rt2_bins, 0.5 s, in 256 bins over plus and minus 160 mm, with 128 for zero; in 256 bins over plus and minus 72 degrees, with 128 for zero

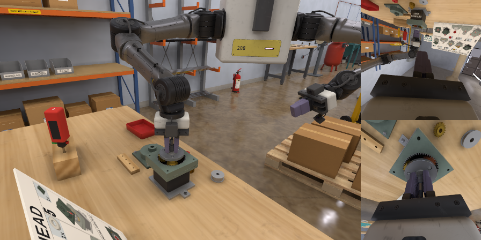R 525 -349 136, 0 0 -100, -2 100 0, 14. L 442 38 230, 23 -88 -43, 97 25 0, 0. Base. Camera 1073 -327 467, -91 0 -41, -1 100 2

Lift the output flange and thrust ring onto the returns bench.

0 131 134 145 128 128 128 254 128 128 128 128 128 128 254 128 128 128
